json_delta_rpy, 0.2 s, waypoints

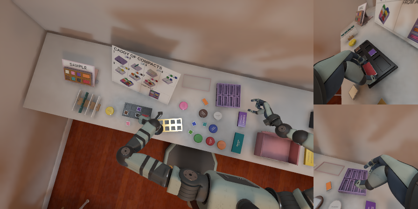R 507 -93 236, 10 66 -75, 99 -16 -1, 28, tips 13 11 104, 13 68 105, 5 36 63, -8 34 55. L 328 485 26, 27 0 -96, -1 -100 0, 28, tips 13 -12 105, 12 -67 105, 5 -38 53, -9 -36 47. Base. Camera 278 388 1239, 12 3 -99, 22 -98 -1

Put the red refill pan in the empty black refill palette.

{"right": {"position": {"x": 0.1, "y": -0.2, "z": -0.1}, "rotation": {"roll": -0.3, "pitch": -0.3, "yaw": 0.8}, "thumb": {"thumb_x": -0.2, "thumb_y": 0.1, "thumb_z": 0.0}, "index": {"index_x": 0.0, "index_y": -0.3, "index_z": 0.0}, "middle": {"middle_x": 0.0, "middle_y": 0.0, "middle_z": 0.1}, "ring": {"ring_x": 0.0, "ring_y": 0.0, "ring_z": 0.1}}, "left": {"position": {"x": 0.1, "y": -0.1, "z": -0.1}, "rotation": {"roll": 0.0, "pitch": -0.1, "yaw": 0.9}, "grip": 0.36, "thumb": {"thumb_x": 0.0, "thumb_y": 0.8, "thumb_z": -0.1}, "index": {"index_x": 1.1, "index_y": 0.0, "index_z": -0.2}, "middle": {"middle_x": 0.0, "middle_y": 0.7, "middle_z": -0.2}, "ring": {"ring_x": 0.0, "ring_y": 0.7, "ring_z": 0.2}}, "base": {"forward": 0.3, "left": -0.6, "turn_left": 0.0}}
